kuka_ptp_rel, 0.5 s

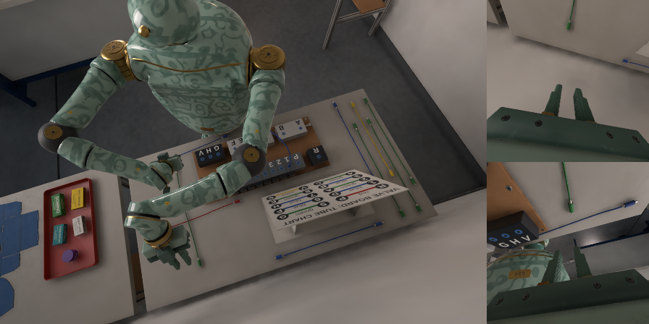R joints 104 21 -118 106 -89 102 23, 300 -119 955, -57 -22 -79, 35 -94 1, 24. L joints 97 1 -80 59 88 -117 119, 658 49 1099, 52 28 -81, -46 89 2, 24. Torso joints 342. Base. Camera 574 267 1801, -32 -11 -94, -12 99 -7

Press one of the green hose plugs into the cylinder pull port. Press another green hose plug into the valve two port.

R: PTP_REL {A1 0.01, A2 0.01, A3 0.03, A4 0.12, A5 -0.01, A6 -0.04, A7 0.14}
L: PTP_REL {A1 0.02, A2 0.11, A3 0.00, A4 0.26, A5 0.10, A6 -0.15, A7 0.20}
SET_base({forward 15.6, left -15.0, turn_left 0.00})
